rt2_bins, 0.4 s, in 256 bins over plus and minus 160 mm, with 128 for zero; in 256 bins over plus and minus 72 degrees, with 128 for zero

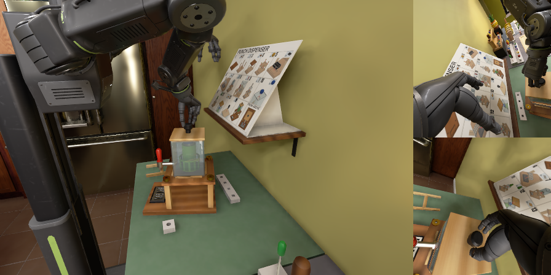R 374 -27 338, -6 -7 -100, 70 71 -9, 39, tips 13 14 105, 20 65 105, 5 65 105, -8 34 48, -18 34 43. L 494 100 554, 0 0 -100, -50 87 0, 79, tips 12 7 104, 20 -86 105, 6 -85 105, -8 -33 55, -18 -33 50. Base. Camera 243 -731 549, 26 90 -36, 96 -28 -2

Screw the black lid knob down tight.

0 129 128 128 127 128 191 120 128 128 128 128 128 128 128 128 128 128 128 130 127 127 132 128 128 128 128 128 128 3 128 128 128 128 128 128 128 128 128 128 128 128 128 128 128 128 128 128
